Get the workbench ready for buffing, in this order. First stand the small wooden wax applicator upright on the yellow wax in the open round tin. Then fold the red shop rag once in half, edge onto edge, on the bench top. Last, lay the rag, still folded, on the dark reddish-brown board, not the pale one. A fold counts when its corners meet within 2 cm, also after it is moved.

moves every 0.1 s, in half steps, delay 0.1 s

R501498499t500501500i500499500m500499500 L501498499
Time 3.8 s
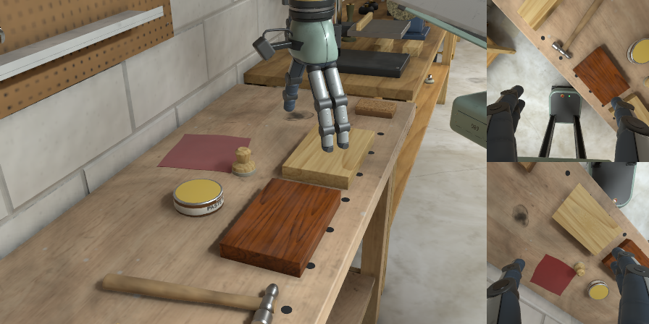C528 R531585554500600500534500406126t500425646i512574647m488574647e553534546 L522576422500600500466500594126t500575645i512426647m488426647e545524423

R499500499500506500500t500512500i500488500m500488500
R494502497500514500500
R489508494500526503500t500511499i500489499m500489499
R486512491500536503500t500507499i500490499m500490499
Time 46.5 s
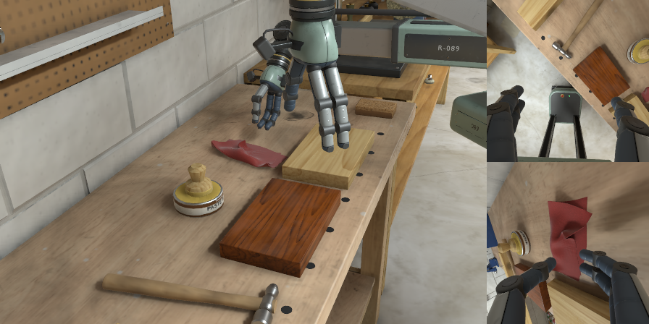C528 R506635562467578447542563566034t500474645i512525646m488525646e547586580 L522575422500600500466500594126t500575645i512426647m488426647e545524423

hold
R497498497504492502500t500494500i500506500m500506500
R496500496511486503500t500483500i500517500m500517500
R493502493518476505500
R493502490524470505500
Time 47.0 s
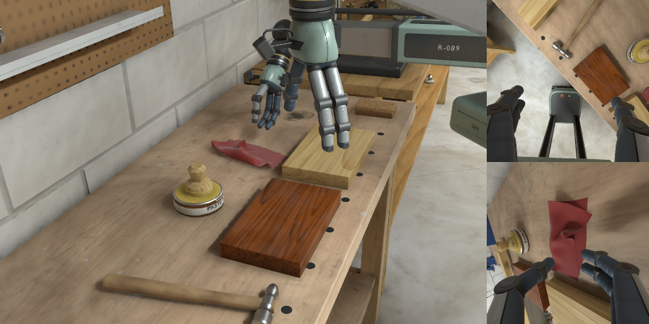C528 R505636562469580448538561570052t500465646i512534647m488534647e545586579 L522575422500600500466500594126t500575645i512426647m488426647e545524423

R492502488527464505500
R490502490527462505500
R490500490527462505500
R489498491525462504500
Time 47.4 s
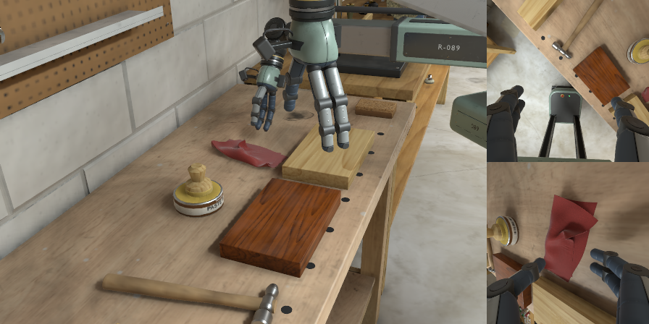C528 R504637560476586455520550585067t500457645i512542646m488542646e540583574 L522576422500600500466500594126t500575645i512426647m488426647e545524423

R489496491525462504500
R490496493525462504500
R490498493525462504500
R489498494524460502500
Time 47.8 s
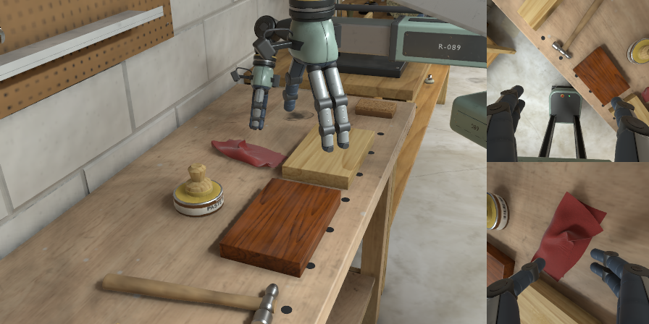C528 R502637559484592464498536593068t500457645i512542646m488542646e534580569 L522576422500600500466500594126t500575645i512426647m488426647e545524423

R489498494524460502500
R487496493524460502500
R489496494523460501500
R486496494523460501500
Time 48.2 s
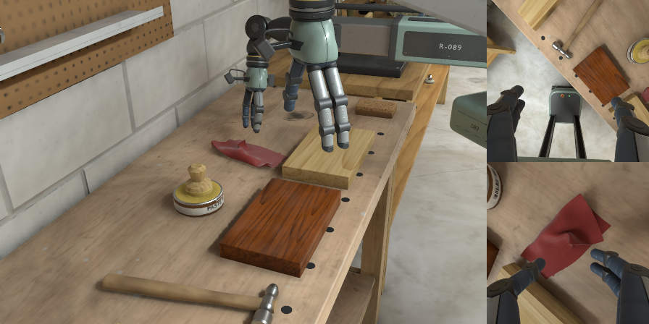C528 R500637558490596475475522594068t500457645i512542646m488542646e529578563 L522576422500600500466500594126t500575645i512426647m488426647e545524423

R487498495521460499500
R486498494521460499500
R486500494521460499500
R485500495523460498500
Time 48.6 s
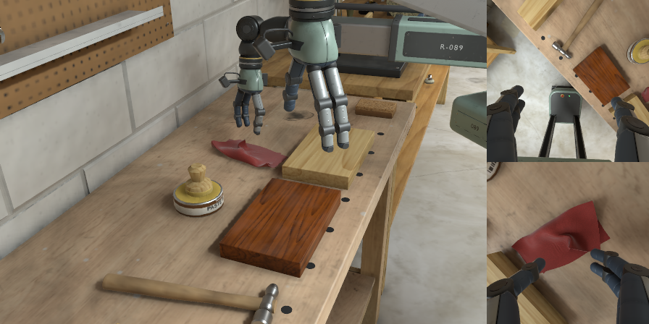C528 R498637558495599485452511587068t500457645i512542646m488542646e524577557 L522576422500600500466500594126t500575645i512426647m488426647e545524423

R485504495523460498500
R486506494521462496500
R489516494517470498500
R493524496511478497500
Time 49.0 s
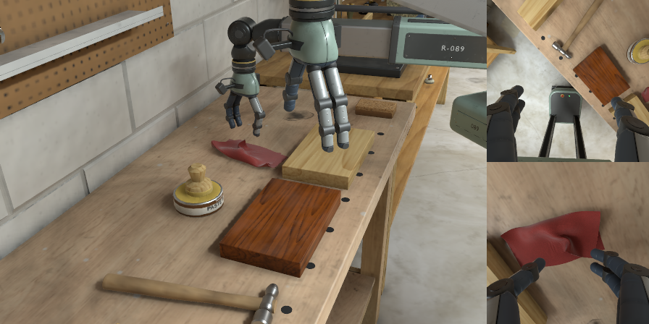C528 R495638557499600498433501574068t500457645i512542646m488542646e520578551 L522576422500600500466500594126t500575645i512426647m488426647e545524423

R497520497
R499510499
hold
hold
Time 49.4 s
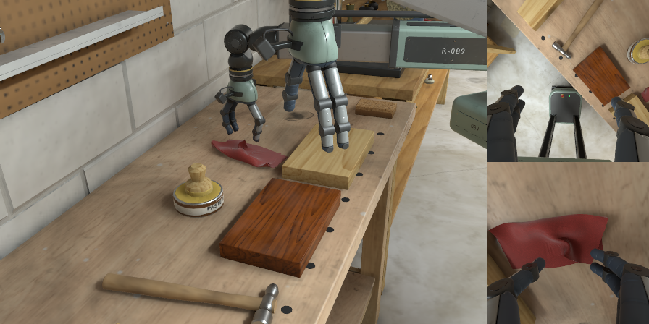C528 R494641557500600501428499569068t500457645i512542646m488542646e519580550 L522576422500600500466500594126t500575645i512426647m488426647e545524423

hold
R501512499
R501528499
R501538499
R500538500
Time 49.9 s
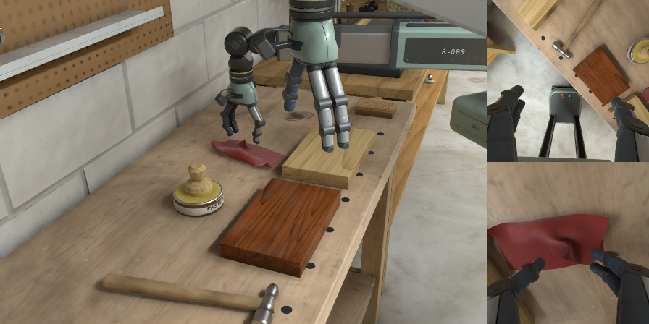C528 R495644557500600501428499569068t500457645i512542646m488542646e519583550 L522576422500600500466500594126t500575645i512426647m488426647e545524423

R500524500
hold
hold
R501498499
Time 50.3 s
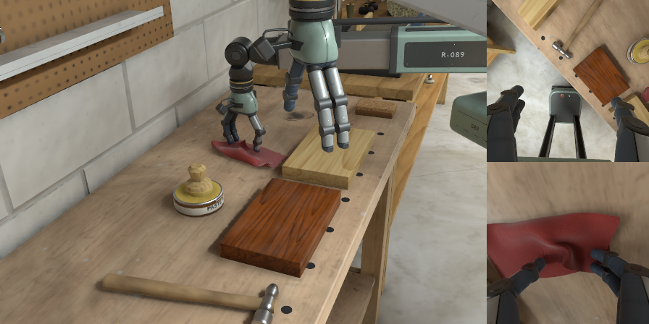C528 R494649557500600501428499569068t500457645i512542646m488542646e519586550 L522576422500600500466500594126t500575645i512426647m488426647e545524423

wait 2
R501500499
hold
R500502500
R500502500
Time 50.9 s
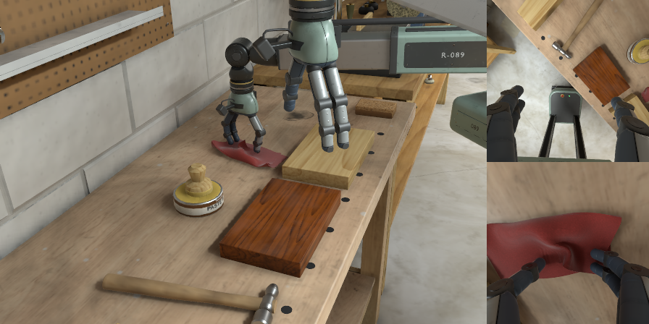C528 R495649557500600501428499569068t500457645i512542646m488542646e519587550 L522576422500600500466500594126t500575645i512426647m488426647e545524423

hold
hold
Rt500494500i500506500m500506500
R501500499500498500500t500479500i500521500m500521500
R500502497500496500500t500474499i500528499m500528499
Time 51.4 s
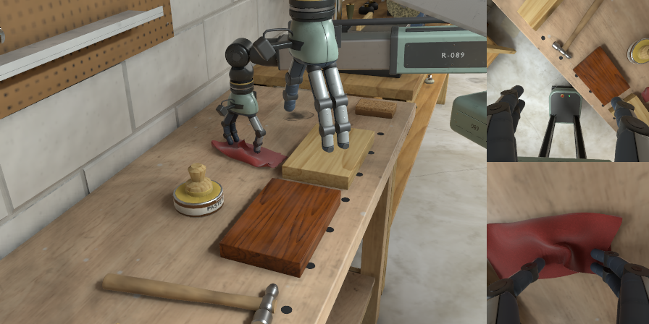C528 R495649557500600501428499569078t500452646i512546647m488547647e519587550 L522576422500600500466500594126t500575645i512426647m488426647e545524423

R500502497500494500500t500474497i500528498m500527498
R500502497500494500500t500482496i500520497m500510499
R500500497500494500500i500502499m500498500
R500498497501494501500i500493501m500493501
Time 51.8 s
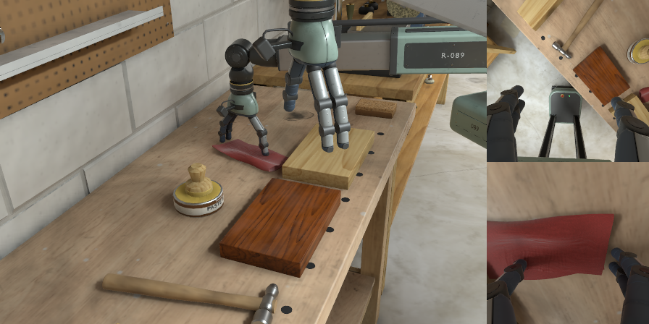C528 R494650557500600501426499567126t500426643i512574645m488569646e519587550 L522576422500600500466500594126t500575645i512426647m488426647e545524423

R500500497501494501500t500502501i500490502m500494501
R500500497500494500500t500509502
R500502497500494500500t500511503
R499502499500494500500t500509504i500497501m500498501
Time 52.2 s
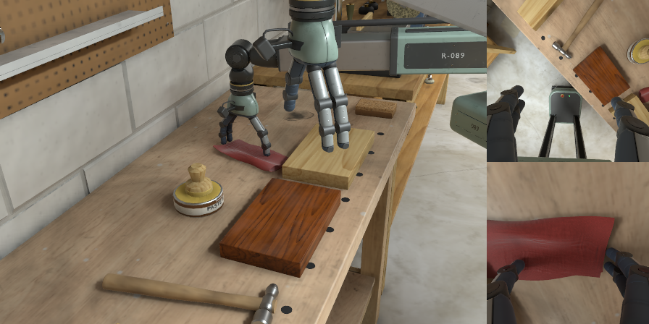C528 R494650557500600501423499564117t500429644i512564647m488563647e519587549 L522575422500600500466500594126t500575645i512426647m488426647e545524423

R499504499t500517505i500488502m500489502
R499502499501494501500t500528505i500480502m500480502
R499504499501494501500t500532503i500478501m500478501
R499504499501494501500t500525501i500485500m500485500
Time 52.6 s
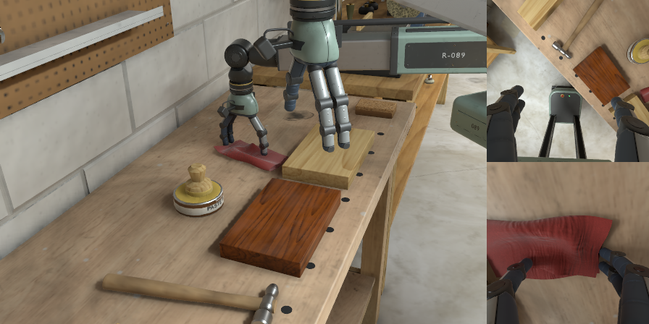C528 R494649556500600500421500561086t500445648i512548649m488548649e518587549 L522575422500600500466500594126t500575645i512426647m488426647e545524423

R497506500503494503500t500514499i500494499m500494499
R497506500503494503500t500506498m500499498
Ri500499498m500499498
Ri500498499m500498499
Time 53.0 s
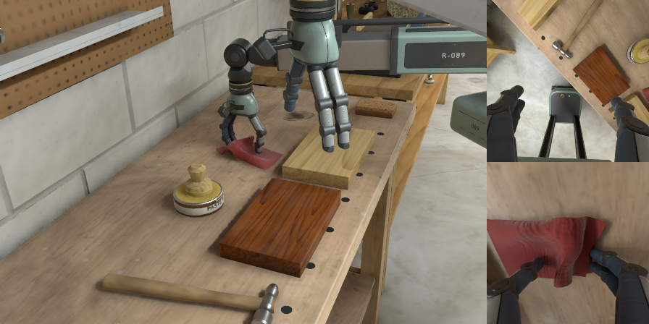C528 R494649556500600500419500559069t500455646i512542648m488541647e518587549 L522576422500600500466500594126t500575645i512426647m488426647e545524423

Rt500503499i500497499m500497499
R500502500i500497500m500497500
hold
Rm500498500
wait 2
R503486500500500500500t500502500
R504472499497500497500m500501500
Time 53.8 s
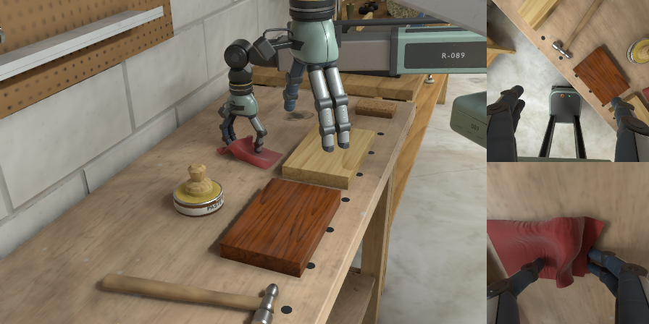C528 R494650556500600501419499559064t500457645i512538647m488537646e518587549 L522575422500600500466500594126t500575645i512426647m488426647e545524423

R514468498492500491500t500501500i500502500m500503500
R523476495486500483500i500503500m500504500
R523496495486500483500
R516512496490500487500
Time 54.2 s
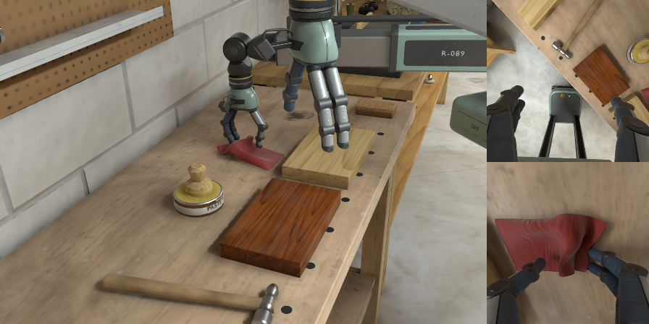C528 R497645555506600496419508558065t500458645i512540647m488540646e517584552 L522575422500600500466500594126t500575645i512426647m488426647e545524423

R507516496
hold
hold
R501498499
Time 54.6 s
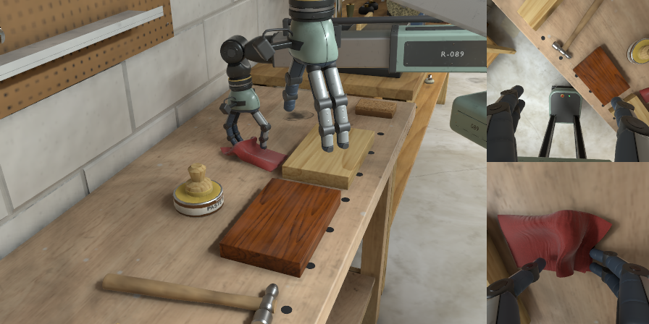C528 R498648555510599493420512558066t500458645i512541647m488541646e516586552 L522576422500600500466500594126t500575645i512426647m488426647e545524423

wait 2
R501498499
R501500499
hold
R501500499
hold
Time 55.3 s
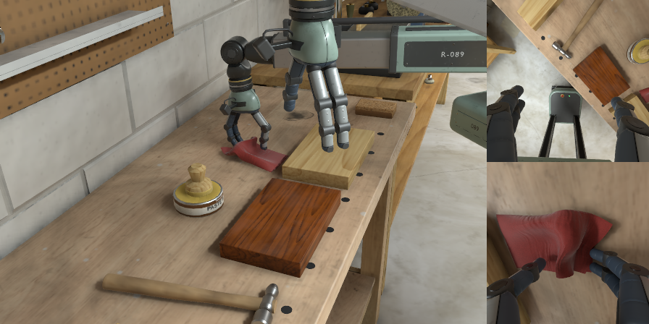C528 R498648555510599493420512558066t500458645i512541647m488541646e516586552 L522576422500600500466500594126t500575645i512426647m488426647e545524423

hold
R500486500
R499472501
R499460501
R500458500
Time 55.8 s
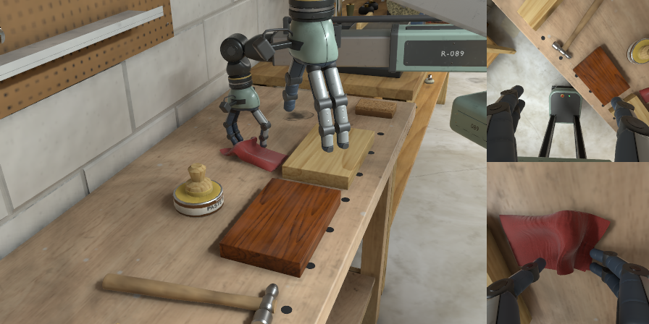C528 R498645555510599493420512558066t500458645i512541647m488541646e516583552 L522576422500600500466500594126t500575645i512426647m488426647e545524423

R509464495
R517474489
R524488485
R524500485
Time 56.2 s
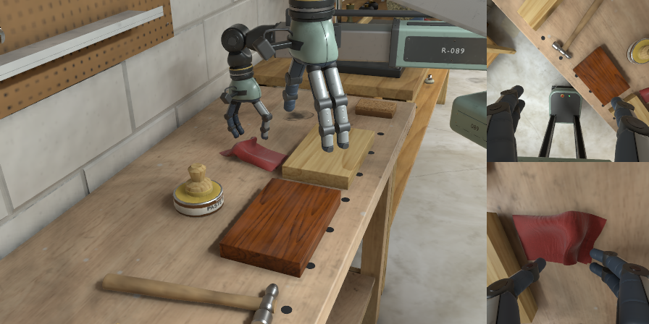C528 R500640554510599493420512558066t500458645i512541647m488541646e518579551 L522576422500600500466500594126t500575645i512426647m488426647e545524423

R517510489
R509520495
R503526497
R500528500
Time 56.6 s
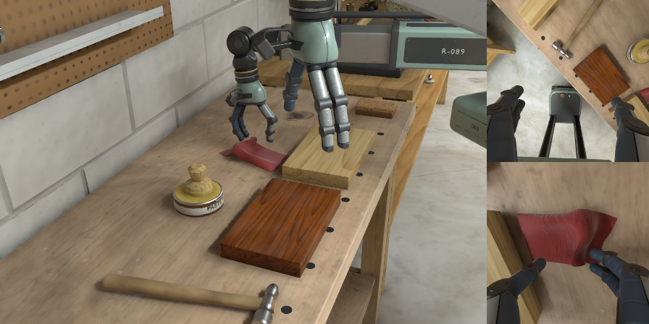C528 R502643553510599493420512558066t500458645i512541647m488541646e520582550 L522576422500600500466500594126t500575645i512426647m488426647e545524423

R500526500
R500520500
R501516499
R501510499
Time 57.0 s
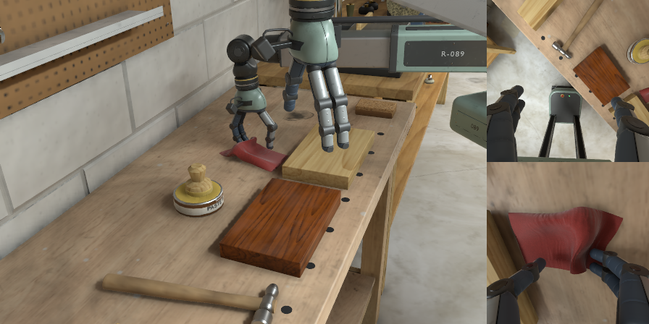C528 R502647553510599493420512558066t500458645i512541647m488541646e520586550 L522576422500600500466500594126t500575645i512426647m488426647e545524423

hold
hold
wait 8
R496500504501498499500
R490500512500494500500
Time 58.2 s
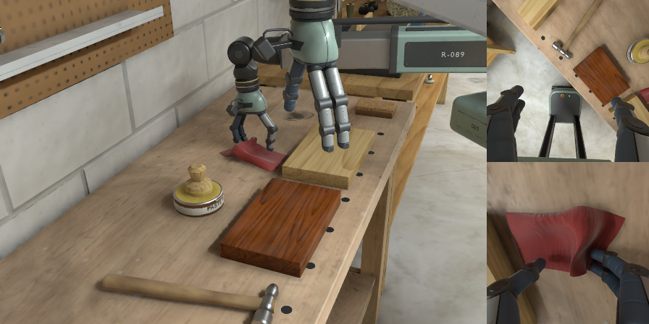C528 R502648553510599493420512558066t500458645i512541647m488541646e520586550 L522576422500600500466500594126t500575645i512426647m488426647e545524423

R481500521500492500500
R477502528501490501500
R475502529501488501500i500502500m500501501
R475504529501488501500
